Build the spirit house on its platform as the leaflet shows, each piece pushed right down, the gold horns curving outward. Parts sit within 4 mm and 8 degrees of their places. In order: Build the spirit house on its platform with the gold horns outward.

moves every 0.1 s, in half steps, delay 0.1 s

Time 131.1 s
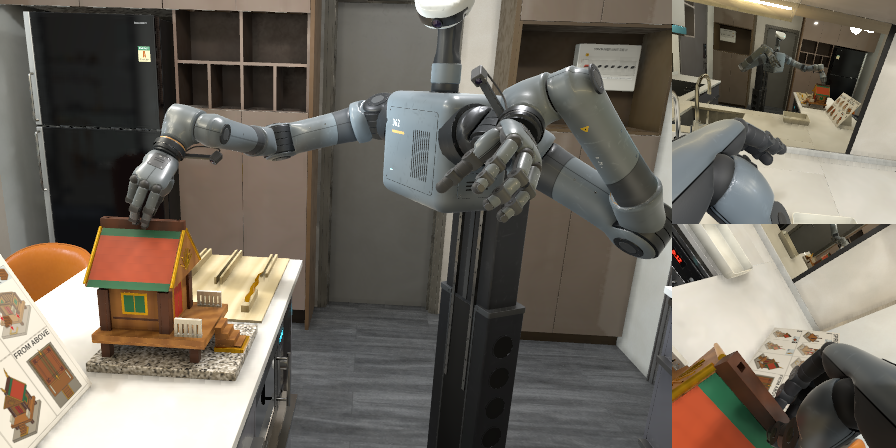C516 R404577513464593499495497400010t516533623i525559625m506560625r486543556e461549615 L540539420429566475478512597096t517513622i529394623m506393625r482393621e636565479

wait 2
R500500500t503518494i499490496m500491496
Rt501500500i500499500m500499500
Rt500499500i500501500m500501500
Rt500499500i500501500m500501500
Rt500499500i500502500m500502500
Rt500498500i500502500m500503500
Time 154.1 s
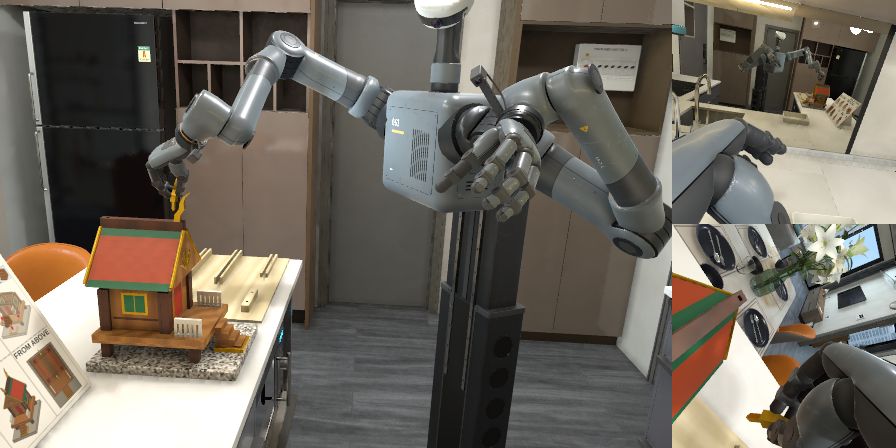C516 R410567539500588547400496507005t517535623i524557625m506556624r486542557e466493595 L540539420429566475478512597096t517513622i529394623m506393625r482393621e636565479

R472472469505438504500e503486530
R471472470505440504500e502490534
R471472470505440504500e500494534
R471472470506440502500e500496534
R471472470506440502500e500498534
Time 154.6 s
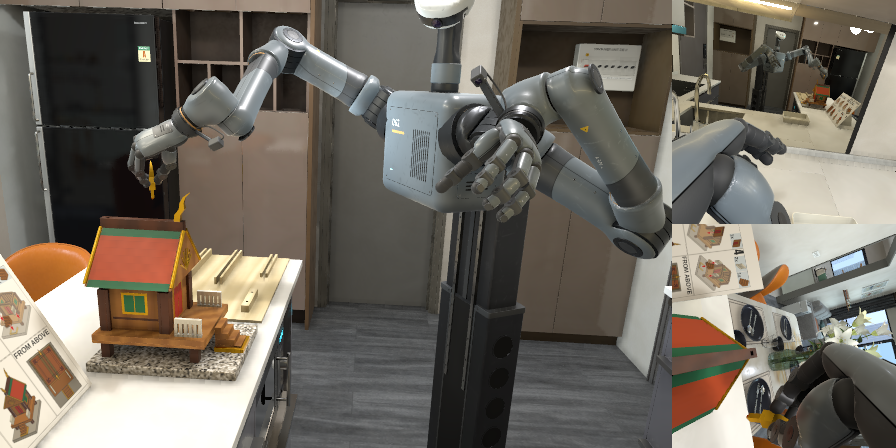C516 R402559530470585544413495451005t517535623i524557625m506556624r486542557e467490603 L540539420429566475478512597096t517513622i529394623m506393625r482393621e636565479

R471472470506438502500e501500532
R471474472506438502500e500502527
R471474472503440503500e498504520
R471482472504440501500
R468500474506440502500
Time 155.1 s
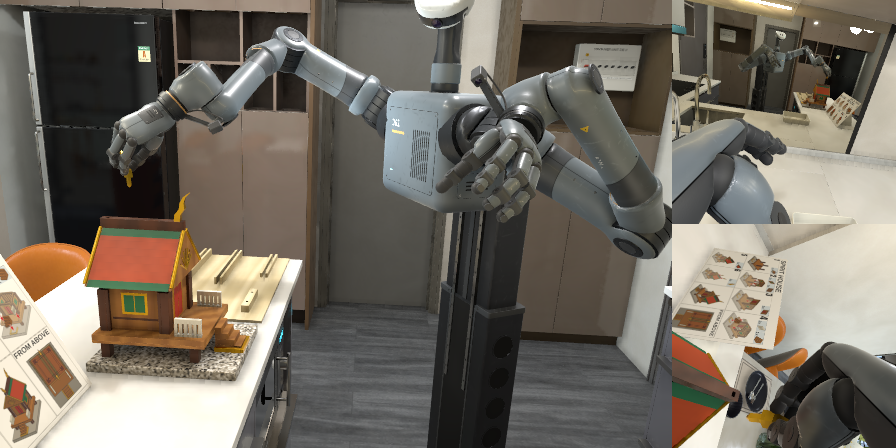C516 R393551521448582525453498412005t517535623i524557625m506556624r486542557e467490609 L540539420429566475478512597096t517513622i529394623m506393625r482393621e636565479

R470522474506442502500
R477548479503456503500
R483564487501472502500e485532487
R491556495502486501500
R498536499
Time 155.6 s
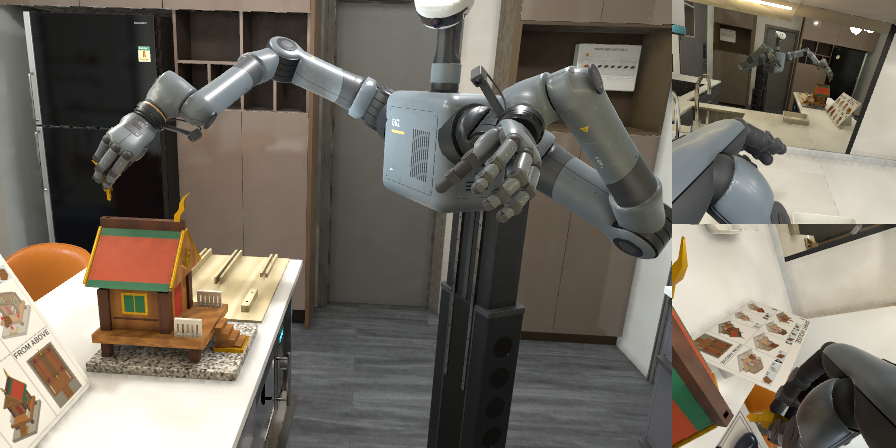C516 R386559514440580504496502400005t517535623i524557625m506556624r486542557e464496607 L540539420429566475478512597096t517513622i529394623m506393625r482393621e636565479

R501518502
hold
hold
hold
R498502499498498499500
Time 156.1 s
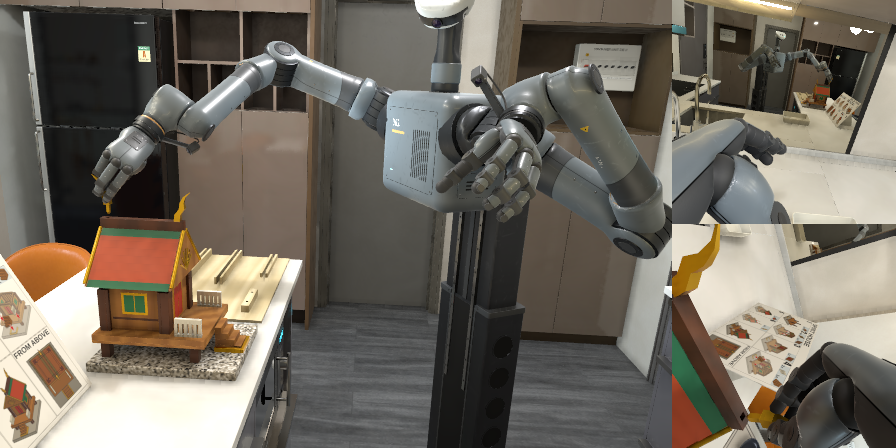C516 R386564514440580503498502400005t517535623i524557625m506556624r486542557e463498607 L540539420429566475478512597096t517513622i529394623m506393625r482393621e636565479

R496502501496496501500
R496502501496496501500
R498504501496498499500
R499504502496498499500
R500506500
